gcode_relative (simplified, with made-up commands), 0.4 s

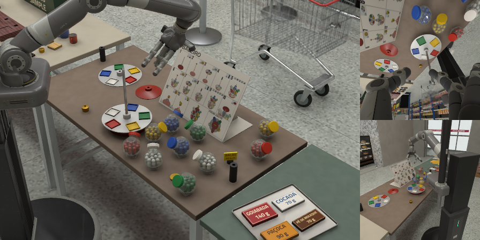R 648 123 348, -44 17 -88, -51 -86 8, 45, tips 0 -35 176, 30 124 158, 0 33 178, -30 125 157. Base. Camera 489 -1949 1493, 9 81 -58, 99 -12 -1

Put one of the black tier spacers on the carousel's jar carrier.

G91 G1 X-29.0 Y70.6 Z-21.9 A0.5 B-0.1 C27.2 S44.9
